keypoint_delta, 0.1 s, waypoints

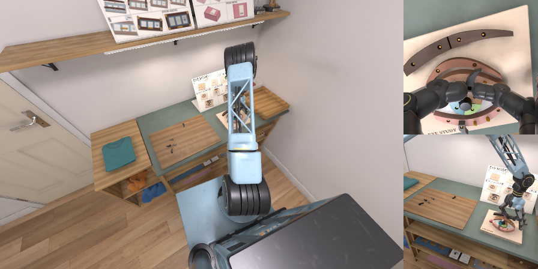R 294 839 870, -1 100 0, 99 1 16, 5, tips 0 -16 158, 30 103 174, 0 12 160, -30 95 176. Camera 904, 0 81 59, 100 0 0

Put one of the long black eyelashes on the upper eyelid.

R501503499501499503492499502t500505497i500505496m500492496r500500500
